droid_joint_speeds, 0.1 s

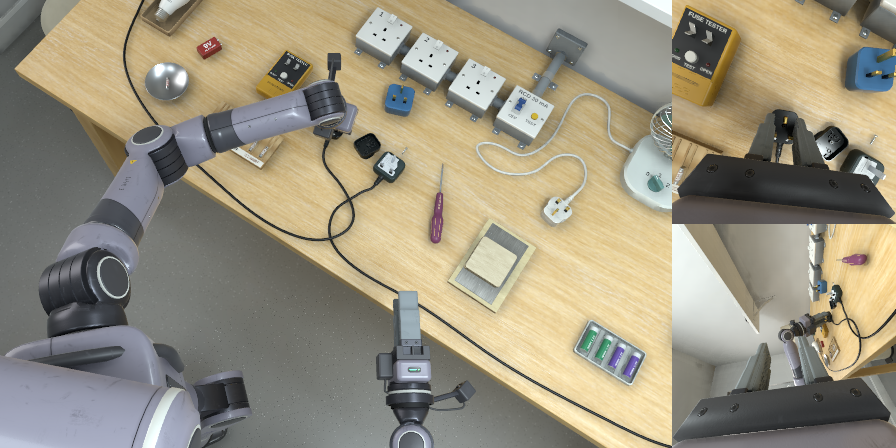R joints 63 11 -78 81 -36 12 11, 486 175 208, 19 98 0, -3 1 -100, 40. L joints 28 57 -15 77 40 -87 -124, 466 593 34, 17 31 -93, 86 -50 -1, 27. Torso joints 307. Camera 292 -45 1248, 10 33 -94, 98 -21 4

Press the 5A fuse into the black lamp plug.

[0.00, 0.00, 0.00, 0.00, 0.00, 0.00, 0.00, 0.57, 0.00, 0.00, 0.00, 0.00, 0.00, 0.00, 0.00, 0.46, 0.000]
